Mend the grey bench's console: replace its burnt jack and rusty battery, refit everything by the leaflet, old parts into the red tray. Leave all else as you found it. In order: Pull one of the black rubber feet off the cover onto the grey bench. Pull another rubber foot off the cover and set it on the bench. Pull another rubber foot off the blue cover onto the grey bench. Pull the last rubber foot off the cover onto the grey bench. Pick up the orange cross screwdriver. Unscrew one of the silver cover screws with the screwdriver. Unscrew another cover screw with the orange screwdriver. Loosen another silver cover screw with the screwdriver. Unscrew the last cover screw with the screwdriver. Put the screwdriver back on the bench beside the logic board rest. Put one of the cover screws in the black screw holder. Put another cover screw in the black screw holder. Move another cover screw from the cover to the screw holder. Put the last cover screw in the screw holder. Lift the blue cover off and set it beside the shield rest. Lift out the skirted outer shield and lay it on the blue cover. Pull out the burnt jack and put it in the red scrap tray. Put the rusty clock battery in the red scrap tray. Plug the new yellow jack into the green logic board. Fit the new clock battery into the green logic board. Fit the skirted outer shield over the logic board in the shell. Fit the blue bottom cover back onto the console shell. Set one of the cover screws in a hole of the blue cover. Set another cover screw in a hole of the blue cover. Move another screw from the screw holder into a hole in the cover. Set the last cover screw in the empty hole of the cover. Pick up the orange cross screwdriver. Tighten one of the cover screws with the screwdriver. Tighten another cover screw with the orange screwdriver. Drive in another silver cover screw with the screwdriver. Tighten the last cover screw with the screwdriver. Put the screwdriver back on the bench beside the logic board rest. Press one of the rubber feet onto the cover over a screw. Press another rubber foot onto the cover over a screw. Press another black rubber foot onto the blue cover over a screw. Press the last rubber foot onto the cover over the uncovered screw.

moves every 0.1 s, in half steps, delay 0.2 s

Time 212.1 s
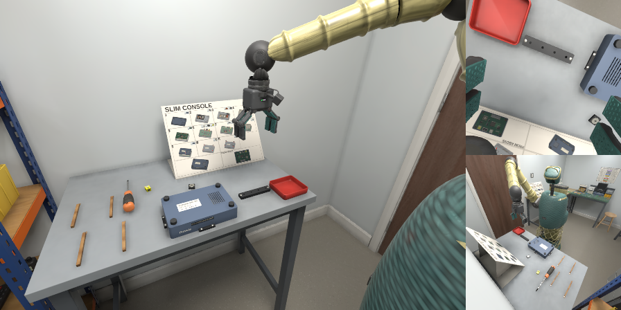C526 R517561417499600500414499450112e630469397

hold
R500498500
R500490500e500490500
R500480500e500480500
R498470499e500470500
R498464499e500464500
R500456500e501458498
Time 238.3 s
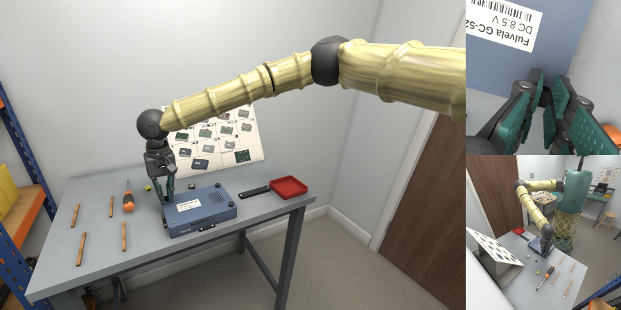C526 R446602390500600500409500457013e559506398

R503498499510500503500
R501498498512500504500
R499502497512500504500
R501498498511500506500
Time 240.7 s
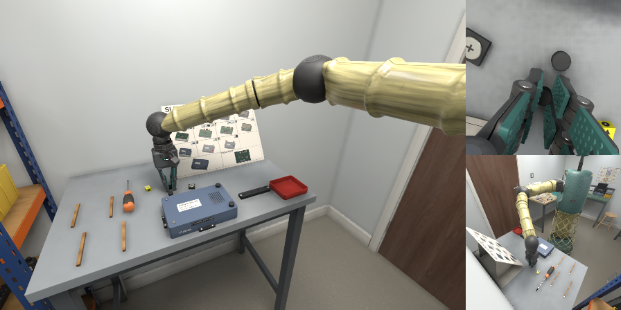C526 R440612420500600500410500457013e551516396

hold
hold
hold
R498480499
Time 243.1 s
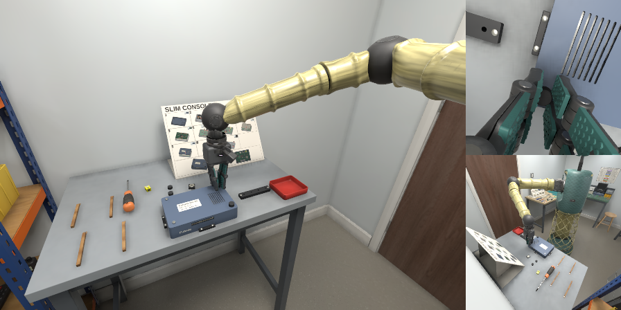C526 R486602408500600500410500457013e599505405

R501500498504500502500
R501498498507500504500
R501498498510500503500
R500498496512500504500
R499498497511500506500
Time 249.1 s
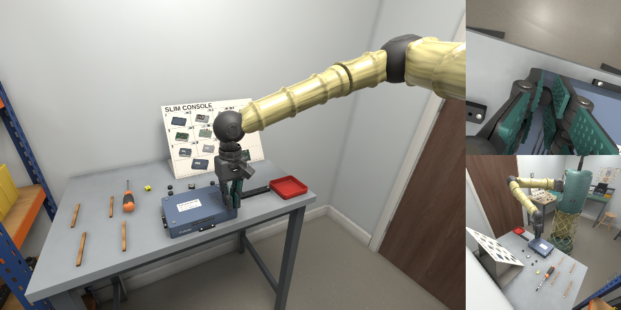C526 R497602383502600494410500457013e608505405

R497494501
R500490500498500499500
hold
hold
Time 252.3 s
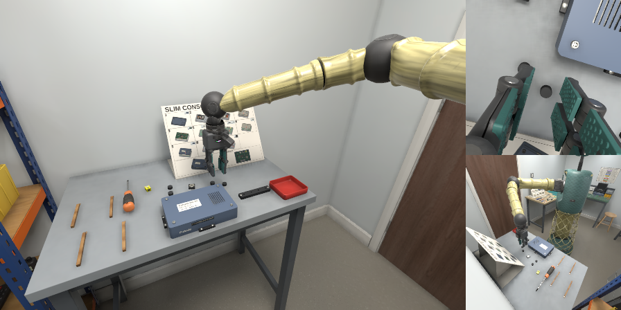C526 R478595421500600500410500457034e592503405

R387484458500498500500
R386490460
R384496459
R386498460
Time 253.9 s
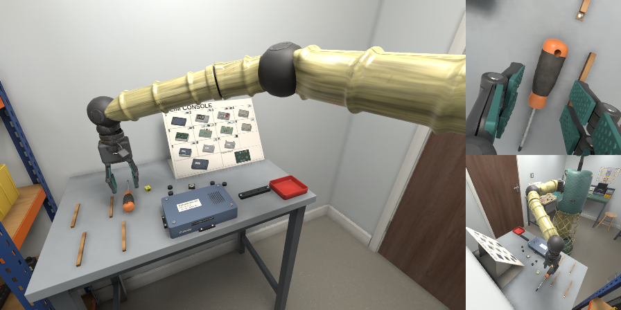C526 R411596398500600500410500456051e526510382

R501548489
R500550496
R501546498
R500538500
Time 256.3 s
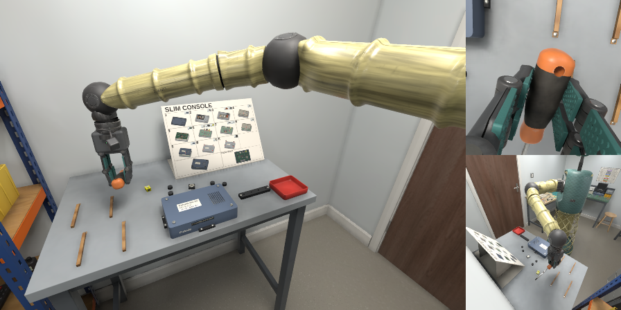C526 R414582389501599486401499487032e531504385

R525448411460574506500
R525462409462574512500
R526474412464576517500
R523486417468576522500
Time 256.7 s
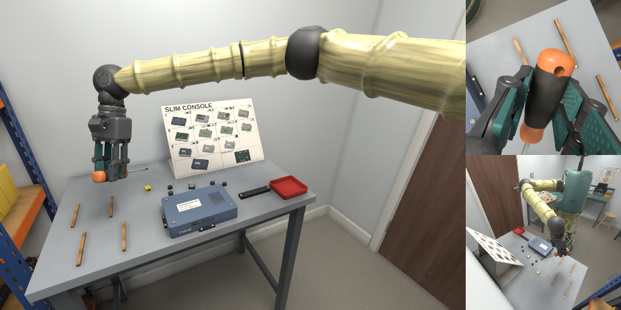C526 R418571373487593466406499535032e542501391

R520496429471572525500
R515506447476564524500
R508514464482556522500
R509532478488540518500e526472502
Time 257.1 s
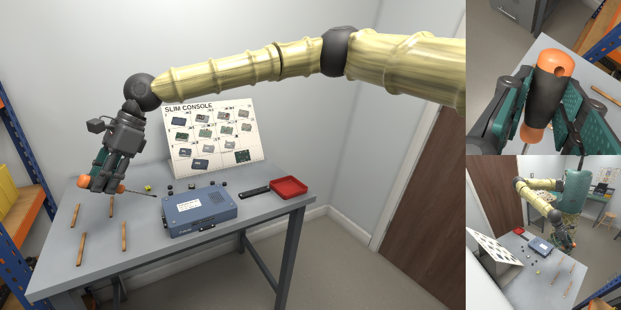C526 R423570356449579465442499581032e566500400

R514556491e512494502
R517564502
R519554508
R515532506
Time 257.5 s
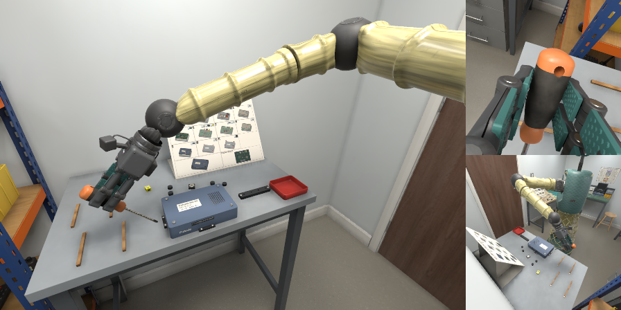C526 R425580354438572471457500590032e570498401

hold
hold
hold
hold
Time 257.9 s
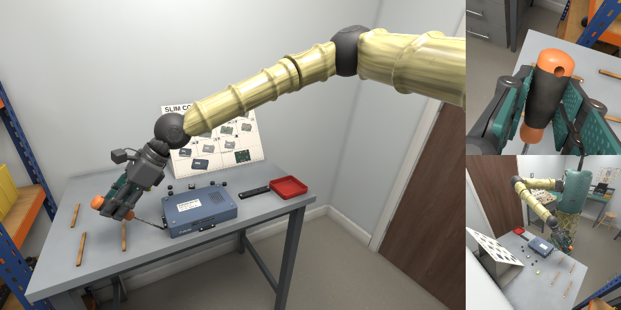C526 R427584355438572471457500590032e571500401

R514488508503502490500
R527476512509502480500
R533466515515500472500
R536466517516498466500
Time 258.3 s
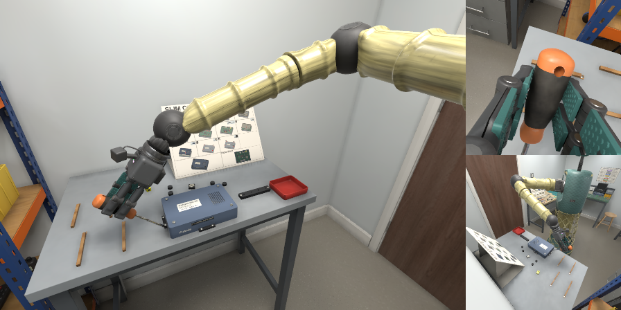C526 R430582356442577473458500591032e572496401

R537468520517498464500
R540472519517500464500
R539474516517500464500
R541476517517500464500
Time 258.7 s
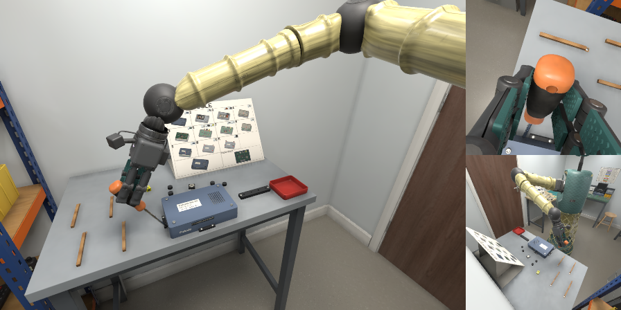C526 R438575360462591482457500591031e569484398

R542480520517500464500
R542484520516500466500
R540488519516500466500
R536490517516500470500
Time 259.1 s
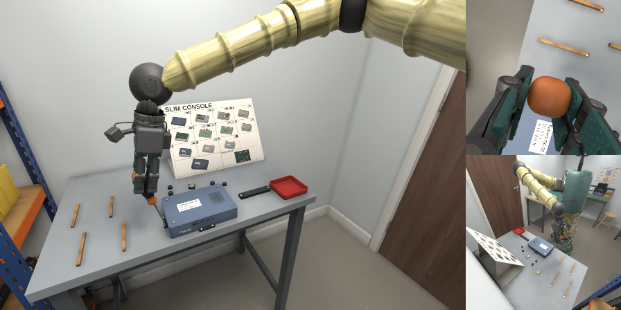C526 R447571364486599493458500591032e565474394

R522494509510500481500
hold
R502500501502500496500
R500500500501500498490
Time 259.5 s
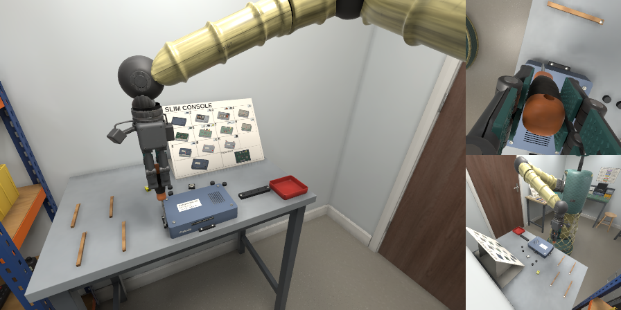C526 R452570366499600500458500591031e561469391

hold
hold
hold
R495494497
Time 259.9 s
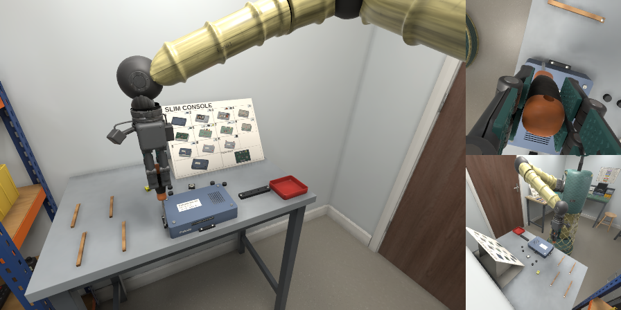C526 R452570366500600500458500591031e561469391

R491484495
R491464495
R497446496500506500500
R501452498500536500500
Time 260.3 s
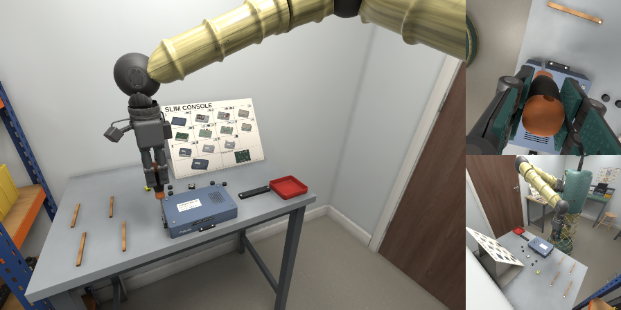C526 R450567366500600500458500591031e560468390

R504468497500570500500
R505484496500590500500
R507490495500600500500
R512494495502604501500
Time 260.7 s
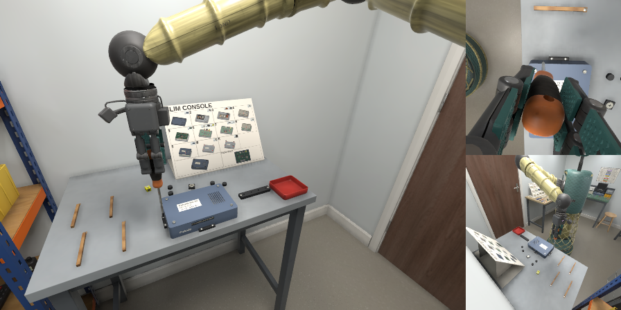C526 R451559365500600500501500600031e561461387

R514496494502604501500
R515498492500602500500
R514500491500604500500
R513500493502606501500
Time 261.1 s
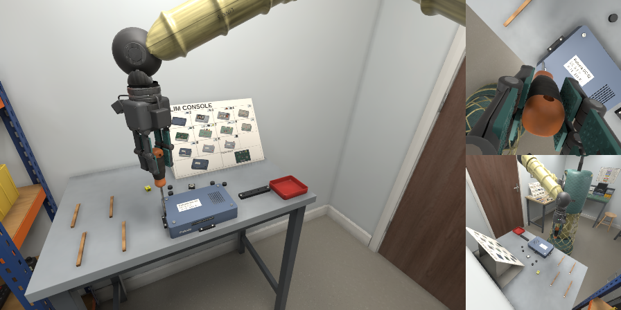C526 R454559364500600500570500571031e562452383

R513502493500608500500
R510502494500608500500
R506504497503608499500
R503504499503578499500
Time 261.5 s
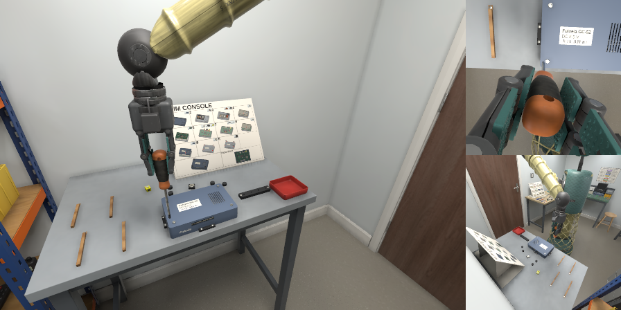C526 R456559363499600500600501500031e560443376

R501500498500532500500
hold
hold
R503506504500500500500
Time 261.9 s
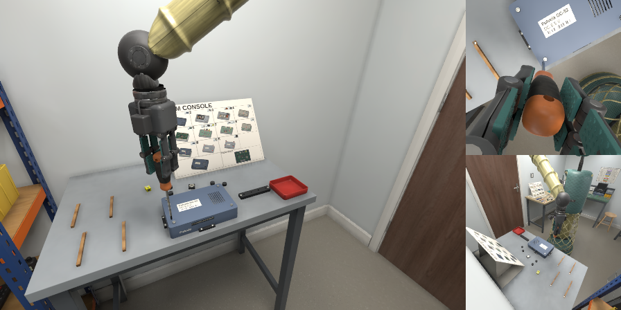C526 R457560363500600500594500465031e558438372

R504512505500504500500
R504516505500526500500
R501516503500536500500
R499510497500486500500
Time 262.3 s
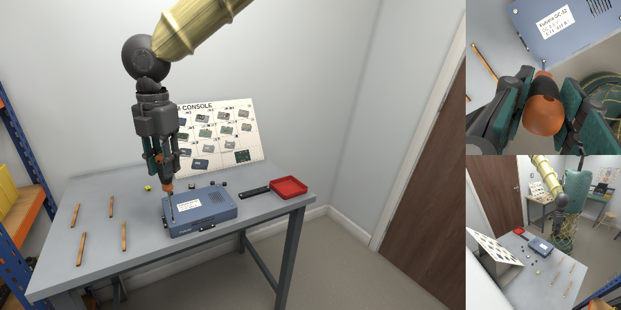C526 R458562364500600500591500458031e557439372

R499504497500424500500
R502504501500392500500
R502504501498386499500
R502504501498386499500
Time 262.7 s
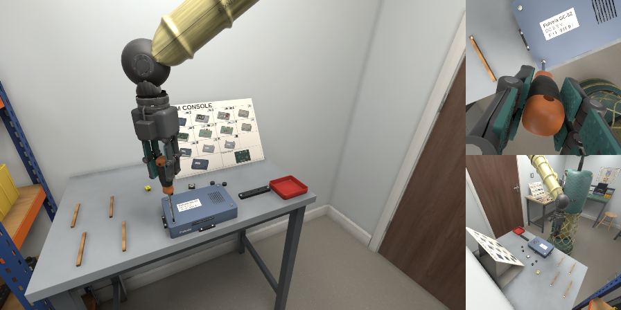C526 R457563363500600501600500496031e559444376

R501504498498388499500
R500504500498390499500
R502502501498390499500
R502502501497390501500
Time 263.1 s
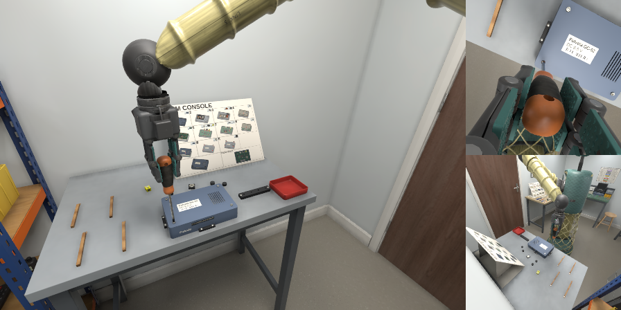C526 R458563363500600501571499571031e563453384

R502502501498392499500
R500502500500392500500
R500502500500392500500
R500502500500396500500
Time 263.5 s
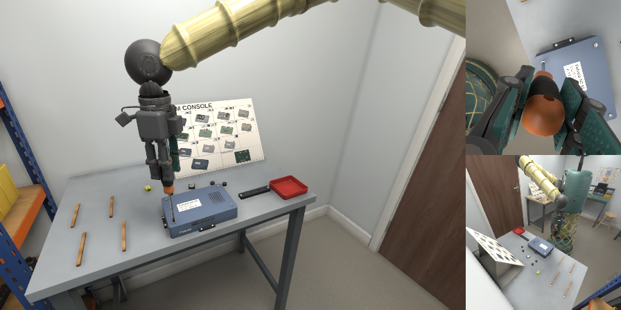C526 R458563364500600500497500600031e566461389

R500502500500396500500
R500502500500396500500
R497502501500396500500
R497502501500396500500
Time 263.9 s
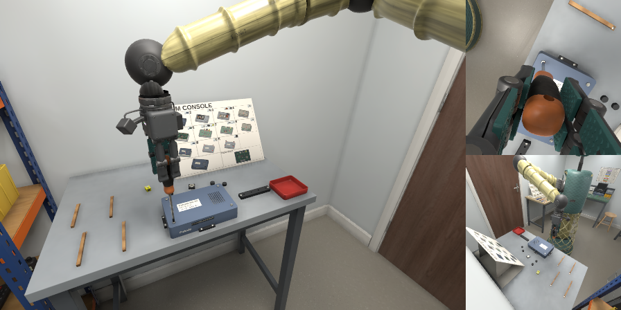C526 R458563364499600500428500569031e568467392

R498502499500396500500
R498502499500396500500
R498502499500396500500
R498502499500396500500
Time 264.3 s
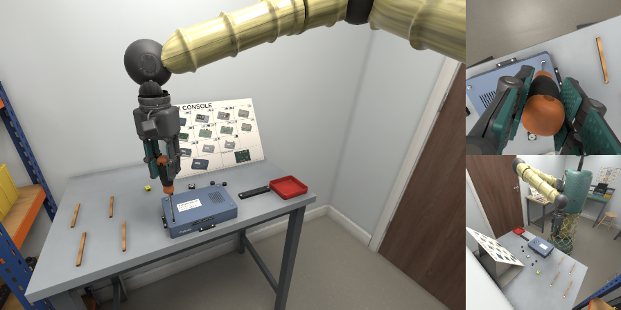C526 R458563364500600500400500499031e569473394

R498504499500398500500
R498504499500396500500
R498502499500396500500
R498502499499396502500
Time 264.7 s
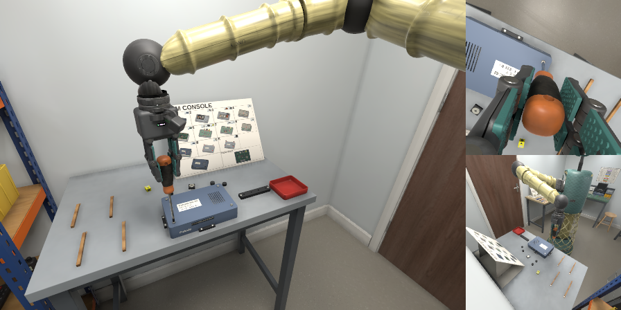C526 R458563364501600500429500430031e569477396

R498504499499396502500
R498504499499406502500
R498504499500444500500
R498504499499480502500
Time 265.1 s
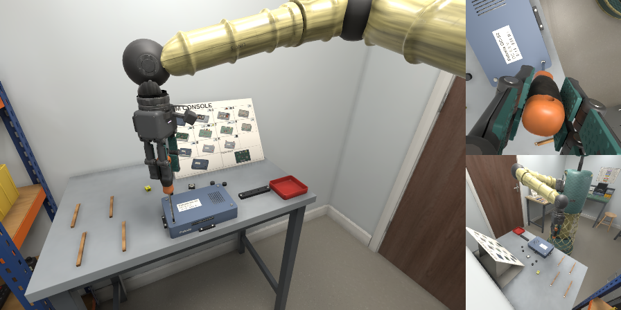C526 R458563364501600500496500400031e569480397

hold
hold
R498496499500522500500
R498490499500548500500e500496500
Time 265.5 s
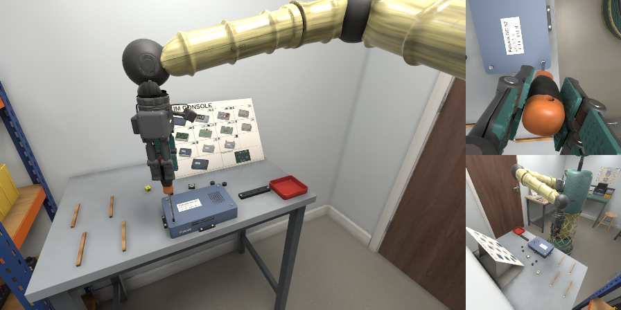C526 R458563364501600500505500400031e570481397

R498490499500574500500
R500494500500594500500
R500498500500602500500
R500498500500604500500
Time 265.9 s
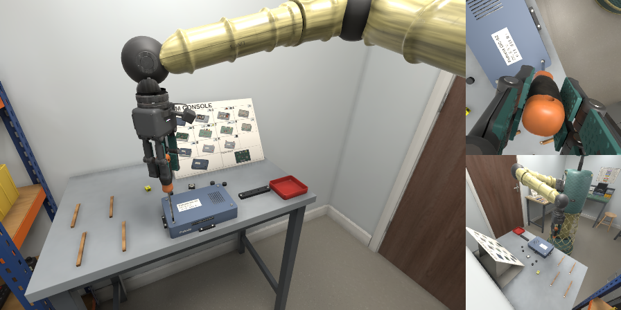C526 R457562364501600500455500410031e569479397

R500498500502604501500
R501498498502604501500
R501498498500604500500
R500498500500604500500
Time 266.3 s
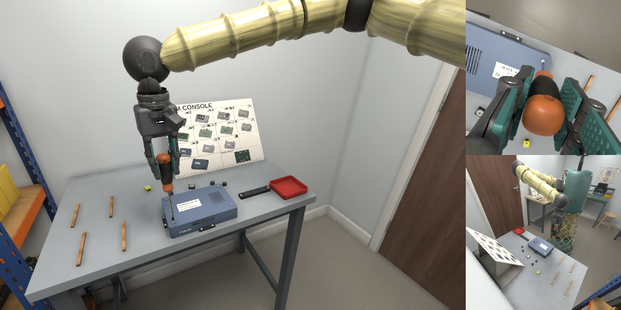C526 R458562364500600500405500468031e569474395

R502498501500606500500
R501500498502606501500
R501498498502604501500
R501498498500604500500
